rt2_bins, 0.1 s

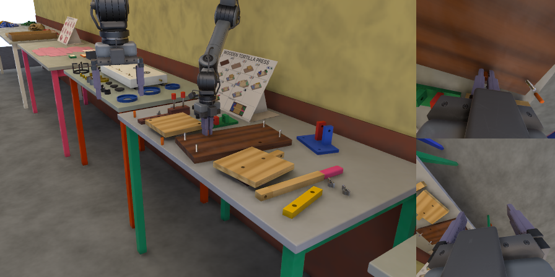R 607 -267 1153, 0 0 -100, 0 -100 0, 94. L 210 80 858, -1 0 -100, 29 -96 0, 11. Base. Camera 1562 -315 1407, -89 26 -38, 28 96 0

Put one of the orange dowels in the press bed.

0 128 128 128 128 128 128 0 128 128 128 128 128 128 185 128 128 128
